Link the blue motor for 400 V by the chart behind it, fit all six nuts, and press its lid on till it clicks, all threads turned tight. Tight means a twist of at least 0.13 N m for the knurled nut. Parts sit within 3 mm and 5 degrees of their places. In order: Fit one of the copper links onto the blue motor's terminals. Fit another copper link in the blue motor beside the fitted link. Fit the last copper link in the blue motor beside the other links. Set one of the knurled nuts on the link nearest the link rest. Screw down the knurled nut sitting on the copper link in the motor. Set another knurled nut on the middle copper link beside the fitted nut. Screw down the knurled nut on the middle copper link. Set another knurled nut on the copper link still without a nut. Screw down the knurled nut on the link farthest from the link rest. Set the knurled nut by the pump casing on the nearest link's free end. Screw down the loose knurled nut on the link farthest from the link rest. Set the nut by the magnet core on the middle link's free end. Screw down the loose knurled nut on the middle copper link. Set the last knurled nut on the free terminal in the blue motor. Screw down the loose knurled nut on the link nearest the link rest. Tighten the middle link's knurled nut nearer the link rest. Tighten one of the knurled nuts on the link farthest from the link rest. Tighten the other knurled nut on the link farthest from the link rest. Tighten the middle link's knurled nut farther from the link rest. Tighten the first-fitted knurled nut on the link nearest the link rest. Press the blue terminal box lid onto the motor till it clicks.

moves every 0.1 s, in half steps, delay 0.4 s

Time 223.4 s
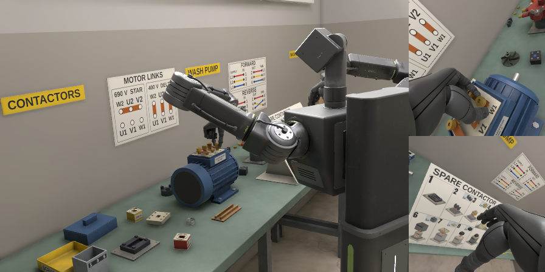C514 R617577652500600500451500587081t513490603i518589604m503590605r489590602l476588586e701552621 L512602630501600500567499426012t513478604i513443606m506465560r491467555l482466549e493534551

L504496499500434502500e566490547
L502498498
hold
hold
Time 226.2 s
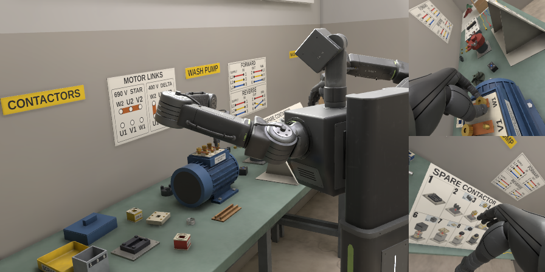C514 R617577652500600500451500587081t513490603i518589604m503590605r489590602l476588586e701552620 L512602630498600499454498411005t514473604i513448605m505463554r492467549l482467544e479555540

L502498498499554496500t498489496m500500499r500499499l500499500
hold
L502498498
hold
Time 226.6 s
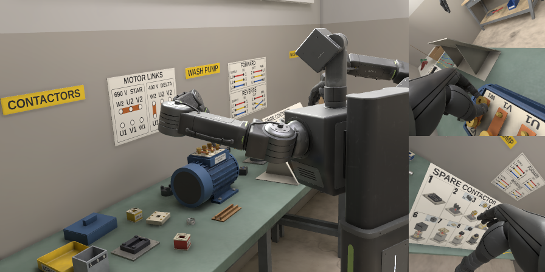C514 R617577652500600500451500587081t513490603i518589604m503590605r489590602l476588586e701552621 L512602630498600500404499472005t515472604i513448605m505462553r492466548l482466543e481561553

Lt497491497i502513496r499499499
Lt499495499i501506499r500499500
Lt500499500i500499500r500501500
L500498498500478500500t500501500r500501500
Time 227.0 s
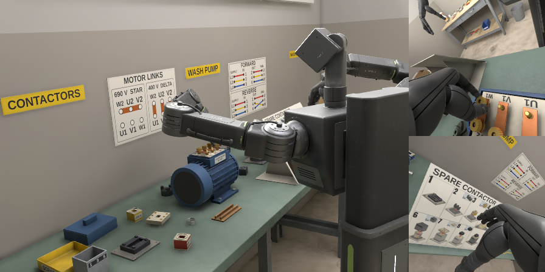C514 R617577652500600500451500587081t513490603i518589604m503590605r489590602l476588586e701552621 L512602630500600501402500481005t514473604i513448605m505462552r492465547l482465543e482561555

L500500498500436500500i500498500e487482451
L500500498500398500500t500502500i500498500
L501498496502376500500t500502500i500497500
L501496496504366499500t500503500e497446424
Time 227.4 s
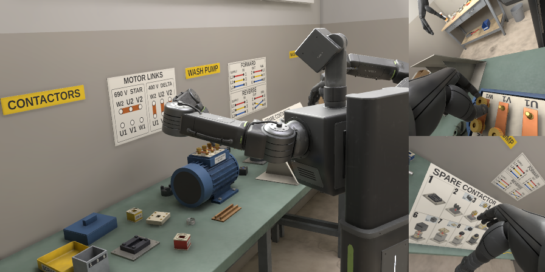C514 R617577652500600500451500587081t513490603i518589604m503590605r489590602l476588586e701552621 L512602630500600500402500479007t514474605i513447606m505462552r492465547l482465543e482561554

L501496496504364497500m500501503r500500502l500501502
L503496495504364497500t499502500m500500505r500501505l501502503e519430465
L504498497504364497500m500500505r500501504l501502503
L504498497504364497500m500500503l500501504e525450521
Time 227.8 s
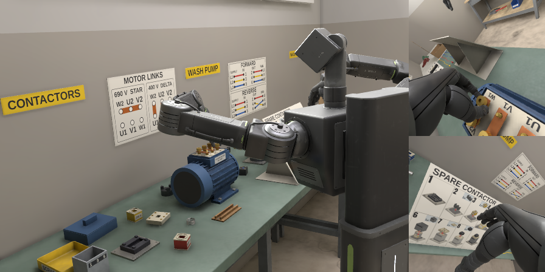C514 R617577652500600500451500587081t513490603i518589604m503590605r489590602l476588586e701552621 L512602630498600499434498425011t514476605i513444606m505462552r492465547l482465543e479556542

L502496500504364499500m500500502r500500502l500500503
L500496500504362501500t499500500m500500502l500500503
L500496502502362502500r500500502e562442588
L500496502502362502500m500500502r500500502e595420597
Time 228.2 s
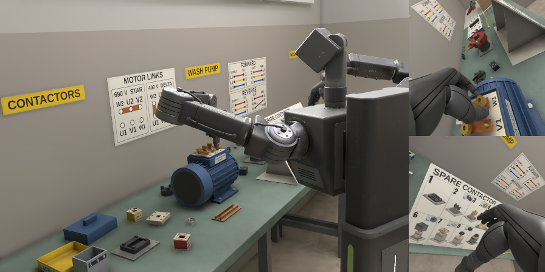C514 R617577652500600500451500587081t513490603i518589604m503590605r489590602l476588586e701552621 L512602629500600498504498400013t513478604i513443606m505463557r492466552l482467547e483545539

L502498500500362502500m500500502e630400602
L501498496501360504500r500500502e652404601
L499494496501360504500m500500502e646434598
L500494498501384504500
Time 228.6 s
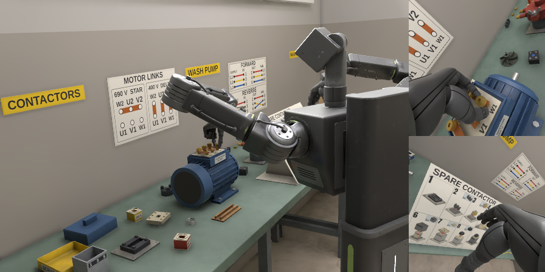C514 R617577652500600500451500587081t513490603i518589604m503590605r489590602l476588586e701552621 L512602630501600500572499431013t513478604i513443606m505463559r492466554l482467549e491536550

L502496498500426502500
Lm500500501
hold
hold
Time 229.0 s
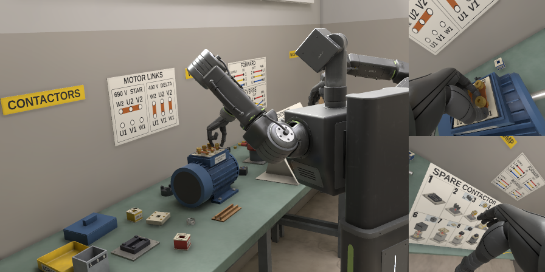C514 R617577652500600500451500587081t513490603i518589604m503590605r489590602l476588586e701552621 L512602630500600501600500491013t513478604i513443606m505463561r492467556l482467550e513523565

hold
hold
hold
Lt500495500i500506500
